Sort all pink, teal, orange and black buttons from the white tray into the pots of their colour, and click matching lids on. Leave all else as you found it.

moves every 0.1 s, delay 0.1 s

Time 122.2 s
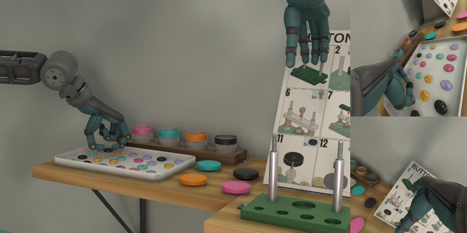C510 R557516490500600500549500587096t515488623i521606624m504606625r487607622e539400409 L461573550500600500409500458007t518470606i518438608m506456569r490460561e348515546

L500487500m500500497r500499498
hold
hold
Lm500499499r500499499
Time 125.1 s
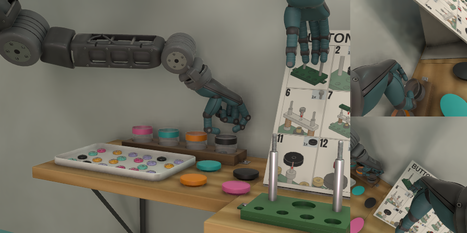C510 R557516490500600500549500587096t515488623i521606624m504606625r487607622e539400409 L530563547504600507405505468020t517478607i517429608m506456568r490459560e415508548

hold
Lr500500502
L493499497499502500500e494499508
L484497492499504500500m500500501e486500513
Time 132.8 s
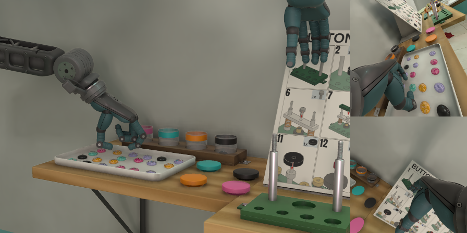C510 R557516490500600500549500587096t515488623i521606624m504606625r487607622e539400409 L469573543500600500400500499020t517478607i517428608m506457574r490460566e358505563

hold
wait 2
L502507501
L504513502
L504514502
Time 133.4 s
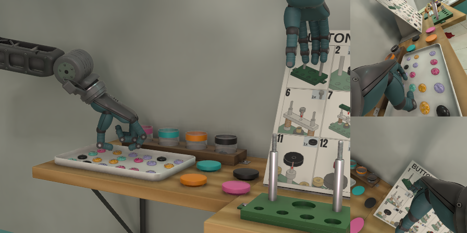C510 R557516490500600500549500587096t515488623i521606624m504606625r487607622e539400409 L469574544500600500400500499020t517478607i517428608m506457574r490460566e359505563

L501511501t500495500i500505500
L500507500
L500504500i500505500
Li500505500
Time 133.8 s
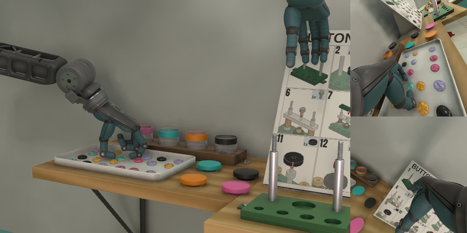C510 R557516490500600500549500587096t515488623i521606624m504606625r487607622e539400409 L470578544500600500400500499015t517474607i517432608m506457574r490460566e360507562

Li500505500
Lt500498499
Lt500497499i500505500
Lt500496500
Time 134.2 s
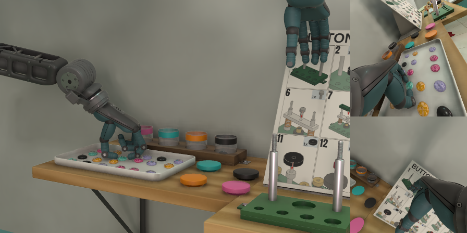C510 R557516490500600500549500587096t515488623i521606624m504606625r487607622e539400409 L471579544501600500400501499011t517472606i518437608m506457574r490460566e360507562

Lt500501500i500501500
L499497500t500498499i500502499m500500499r500500498e501497504
L499493500t501497499i501503498m500500497r500500497
L500485500t501496499i501504498
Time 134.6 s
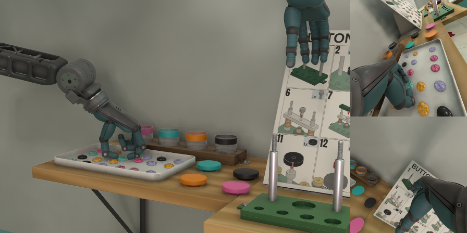C510 R557516490500600500549500587096t515488623i521606624m504606625r487607622e539400409 L470578544500600500400500499009t517471606i518438608m506457574r490460566e360506562

L500479500i501504499m500500497r500500497
L500477500t500496499m500500497r500500497
L500480500m500500497r500500497
L500488500t500497498m500500497r500500497
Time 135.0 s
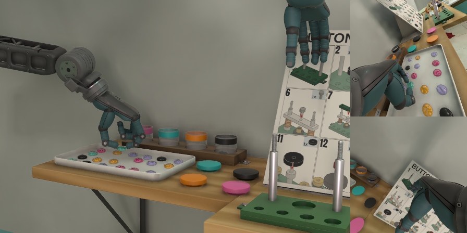C510 R557516490500600500549500587096t515488623i521606624m504606625r487607622e539400409 L470571544500600500400500499007t518470607i518438608m507457570r490460562e359504564

hold
Lm500500497r500499498
hold
L501499500
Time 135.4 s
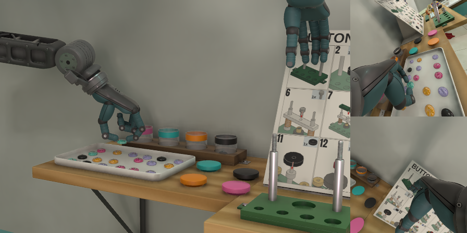C510 R557516490500600500549500587096t515488623i521606624m504606625r487607622e539400409 L470568544500600500400500499007t518469607i518438608m507456567r490460559e359503565

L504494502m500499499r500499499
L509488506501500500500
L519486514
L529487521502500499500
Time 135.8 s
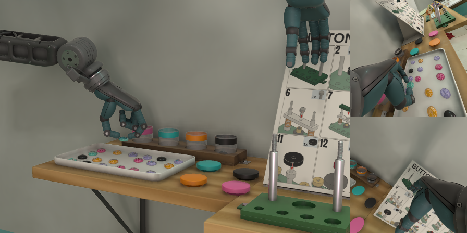C510 R557516490500600500549500587096t515488623i521606624m504606625r487607622e539400409 L472565545500600500400500499007t518469606i518438609m507456564r490458558e360503566

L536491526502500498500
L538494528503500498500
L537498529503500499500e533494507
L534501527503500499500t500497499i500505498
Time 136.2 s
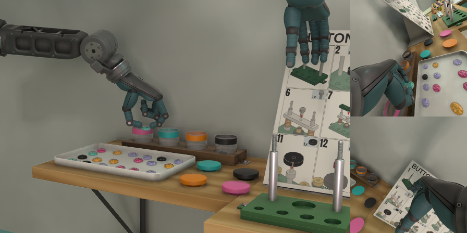C510 R557516490500600500549500587096t515488623i521606624m504606625r487607622e539400409 L485562555502600503400502499006t518468606i518440608m507456564r490458557e371502569

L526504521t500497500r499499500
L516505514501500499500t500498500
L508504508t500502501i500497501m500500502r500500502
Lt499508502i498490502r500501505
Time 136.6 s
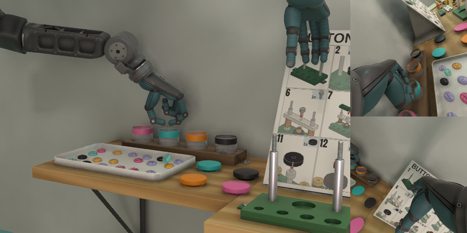C510 R557516490500600500549500587096t515488623i521606624m504606625r487607622e539400409 L497563564503600506400503499000t518465605i519444606m507456564r490457557e382500570

Lt499511502i498485502m500501505r500501505
L499501499t499510502m500500506r500501505
Lt499506501m500500506r500501504
Lt500503499m500500505
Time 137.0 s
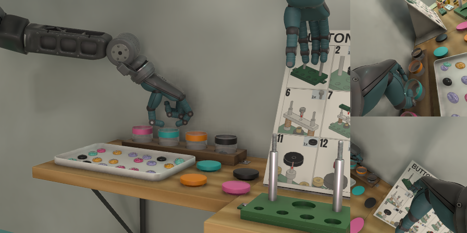C510 R557516490500600500549500587096t515488623i521606624m504606625r487607622e539400409 L497563565503600506400504499017t517475607i517431608m507456569r490459563e382500570

L499499499
L496498494i500500499
L491497488499501500500
L484498478498503501500
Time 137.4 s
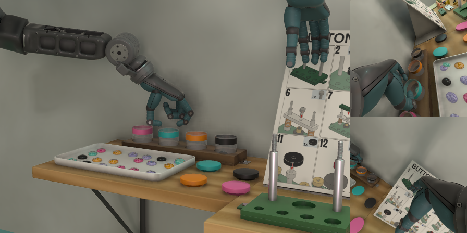C510 R557516490500600500549500587096t515488623i521606624m504606625r487607622e539400409 L497563564504600506400504499020t517478606i517429608m507456574r490459566e382501570

L478500470498505502500
L474503463498506502500
L472508461497506502500
L474515465497506502500e483504495
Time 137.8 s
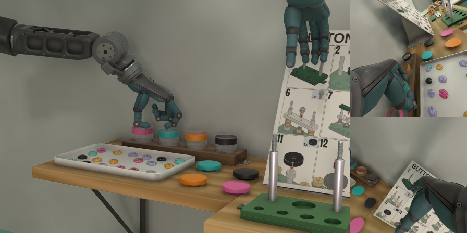C510 R557516490500600500549500587096t515488623i521606624m504606625r487607622e539400409 L488563552502600504400502505020t517478606i517429607m507456574r490459566e375502569

L479520471498505501500e488505495
L488521482499504501500
L495519492
L499511499499501500500
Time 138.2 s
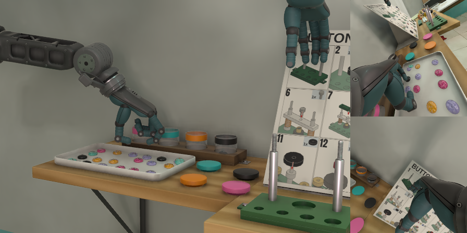C510 R557516490500600500549500587096t515488623i521606624m504606625r487607622e539400409 L479570540500600501401500512020t517478606i517429607m507456574r490459566e370504566

hold
hold
hold
hold
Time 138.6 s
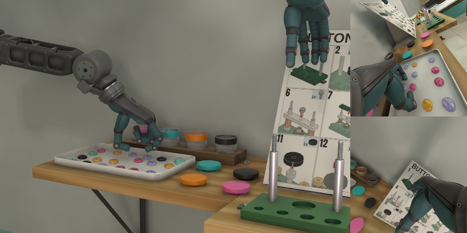C510 R557516490500600500549500587096t515488623i521606624m504606625r487607622e539400409 L479573540501600500401501513020t517478606i517429607m507456574r490459566e370505566

L502507500
L503513499
L503515498
L501511499t500495500i500505500
L500507500
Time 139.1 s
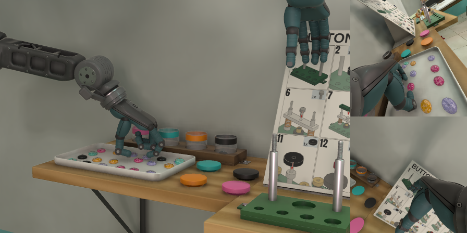C510 R557516490500600500549500587096t515488623i521606624m504606625r487607622e539400409 L480577540500600500401500513020t517478606i517429607m507456574r490459566e371506565

hold
Lt500498500i500505500
hold
Lt500498500i500504500
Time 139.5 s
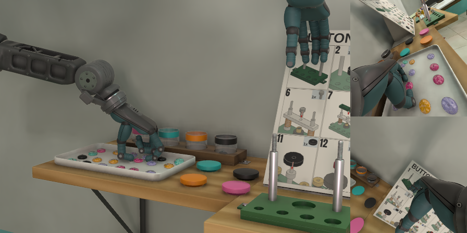C510 R557516490500600500549500587096t515488623i521606624m504606625r487607622e539400409 L480579540501600500401501513013t517473606i517434607m507456574r490459566e371507564

L499501500t500497500i500505500
Lt500497500
Lt500500499i500501500
L499498500t501498498i501503498m500500497r500500498
L499493500r500500497
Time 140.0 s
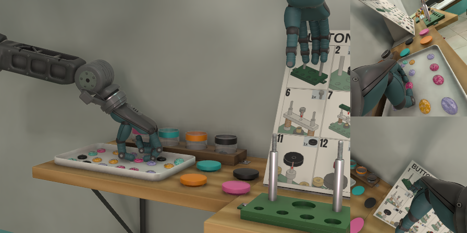C510 R557516490500600500549500587096t515488623i521606624m504606625r487607622e539400409 L480578540501600500401501513009t517472607i518438608m507456574r490459566e371507564

L500484500t501496499i501504498m500500497
L501479501i500503499m500500497r500500497
L501477500i500504499m500500497r500500497
L500480500m500500497
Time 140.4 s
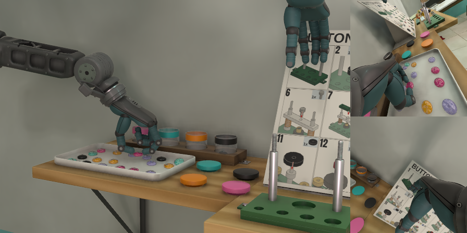C510 R557516490500600500549500587096t515488623i521606624m504606625r487607622e539400409 L480573540501600500401501513008t518470606i518438607m507456570r490459562e370505565

L500488500t499498499m500500497r500499497
hold
Lm500500497r500499498
hold
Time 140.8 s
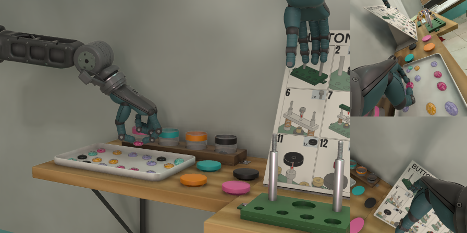C510 R557516490500600500549500587096t515488623i521606624m504606625r487607622e539400409 L480568540500600500401500513007t518469607i518438608m507456567r490459559e370504567

L500499500
L500494504
L500489511501500500500
L500487525
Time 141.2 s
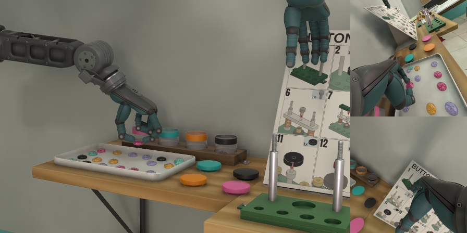C510 R557516490500600500549500587096t515488623i521606624m504606625r487607622e539400409 L480567540500600500401500513007t518469607i518438608m507456565r490458558e370504567

L499489536502500499500
L499492545503500498500
L499495548
L500499548502500499500e498484511
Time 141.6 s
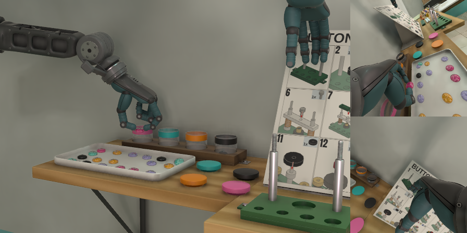C510 R557516490500600500549500587096t515488623i521606624m504606625r487607622e539400409 L480562553502600503401501513007t518469607i518438608m507456565r490458558e368498571

L501501544503500499500e501486509
L501504533502500499500e502492506
L502506522i501503499m500499500e503497503
L502505511t500499500i500501500m500499500e503499501
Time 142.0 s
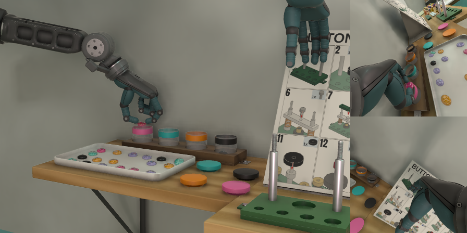C510 R557516490500600500549500587096t515488623i521606624m504606625r487607622e539400409 L480563571503600506401502513007t518469607i518438608m507456565r490458558e368493575

L501502503t500501500i500499500m500501500
Lt500504501i499497500m500501500
Lt499506500i499494499
Lt499508501i499491500m500500504r500501504
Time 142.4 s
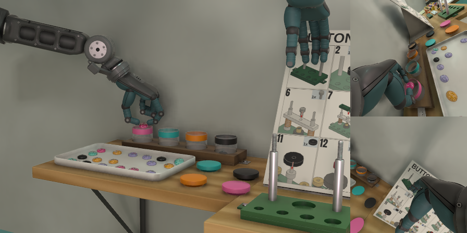C510 R557516490500600500549500587096t515488623i521606624m504606625r487607622e539400409 L481564574503600506401503513009t518471607i518437608m507456565r490458558e368493575

Lt499505500m500500506r500501505
Lt500503499m500500506r500501506
Lt500500499i500499500m500500505r500501504
Lm500500504r500500503
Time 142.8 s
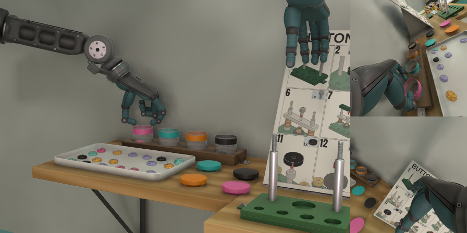C510 R557516490500600500549500587096t515488623i521606624m504606625r487607622e539400409 L481564574503600506401503513020t517478607i517428608m507457570r490459563e368493575

hold
hold
hold
hold
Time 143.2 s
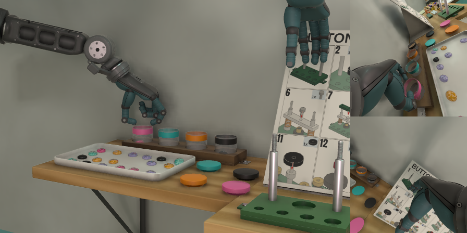C510 R557516490500600500549500587096t515488623i521606624m504606625r487607622e539400409 L481564574503600506401503513020t517478606i517428608m507457574r490459566e368493575

L496498491500498500500
L492497481500496500500
L486498466499494500500
L482500455498492501500
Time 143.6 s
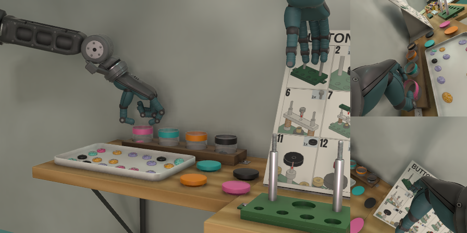C510 R557516490500600500549500587096t515488623i521606624m504606625r487607622e539400409 L480563572503600506401503511020t517478606i517428608m507457574r490459566e366494574

L478503448497489501500
L478505447497488501500
L478511450497489501500
L481516455498490501500
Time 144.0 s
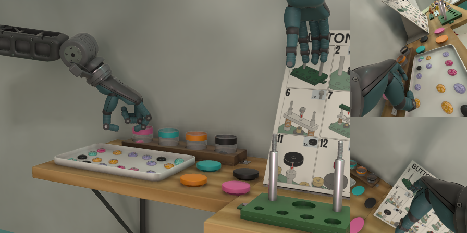C510 R557516490500600500549500587096t515488623i521606624m504606625r487607622e539400409 L471564550501600503400502496020t517478606i517428608m507457574r490459566e358501566

L487521469498493501500e493516481
L494521484499496501500e499510489
L499513497500498500500
L500505499
